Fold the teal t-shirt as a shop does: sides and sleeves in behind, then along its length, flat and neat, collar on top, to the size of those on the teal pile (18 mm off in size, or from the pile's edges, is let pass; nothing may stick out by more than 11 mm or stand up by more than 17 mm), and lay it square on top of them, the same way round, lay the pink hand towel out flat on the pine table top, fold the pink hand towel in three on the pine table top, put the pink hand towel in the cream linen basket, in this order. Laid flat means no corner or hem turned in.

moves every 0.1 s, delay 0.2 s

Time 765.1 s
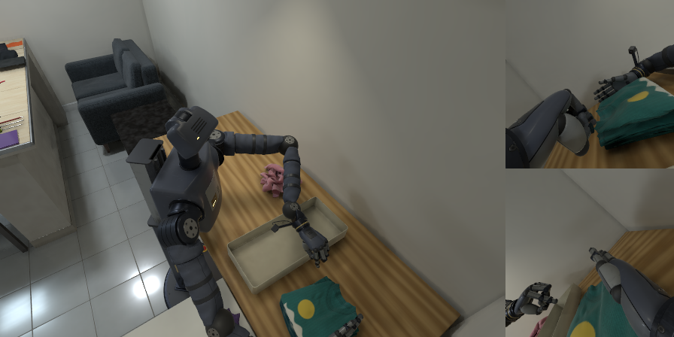C544 R568747336498496600600493502028t556604575i527644597m505650607r482645597l460623585e476743324 L563739374529582450457558569000t521456580i517453624m506456574r490460566l478461560e541695494

L498500499496507497500
L499500499497505498500
L499500499
hold
hold
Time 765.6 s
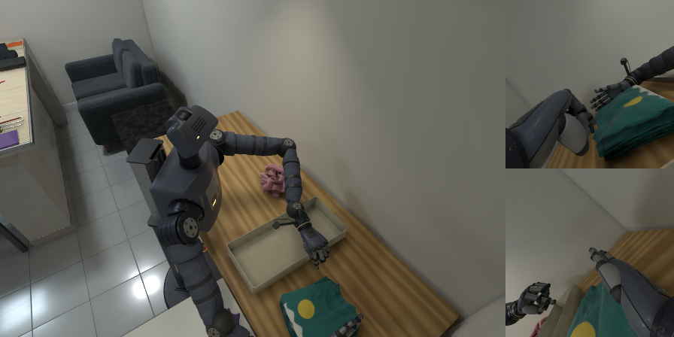C544 R568747336498496600600493502028t556604575i527644597m505650607r482645597l460623585e476742324 L562738373526577441469564570000t521456580i517453624m506456574r490460566l478461560e540701497

hold
Li500499500
L500500500t499500508i499491503m500500504r500500501
Lt498508529i499476504m499495522r500501513l500502505
Lt495532543i499454503m498472544r499487541l500499526
Lt495551534i503455500m498448544r498456553l497475546
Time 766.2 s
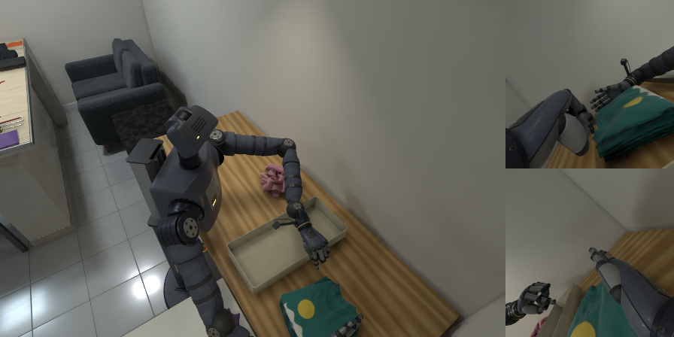C544 R568747336498496600600493502028t556604575i527644597m505650607r482645597l460623585e476742324 L562738373526577441469564570000t521456585i517449625m506457577r490460567l478462560e540701497

Lt497545514i505463495m499449526r498439540l493445540
Lt499528500i502481496m500468507r499451514l494441517
Li502490497m500483500r500475500l498460496
Lt499505499r500488498l500483493
Ll500492496
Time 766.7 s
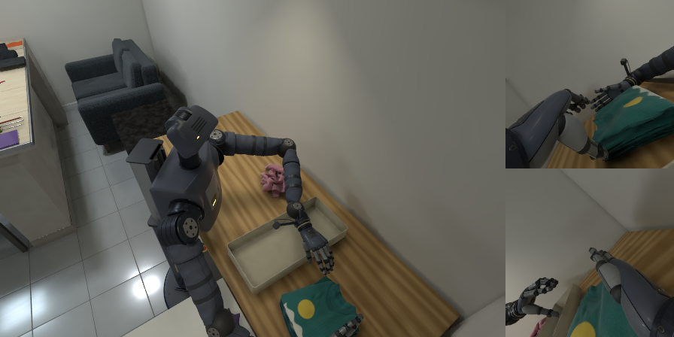C544 R568747336498496600600493502028t556604575i527644597m505650607r482645597l460623585e476742324 L562738373526577441469564570096t516510624i520397625m504401626r488402623l472408608e540701497

Lt500499500i500503501m500501500r500499499l500501501
L501500500t500491502i500514502m500511500r500510499l501510505
L501501499t500487501i500516501m500512500r500511500l501509504
L502502497t500486501i500512500m500511500r500512500l501508503
L503503496t500489500i500509500m500512500r500512500l500510502
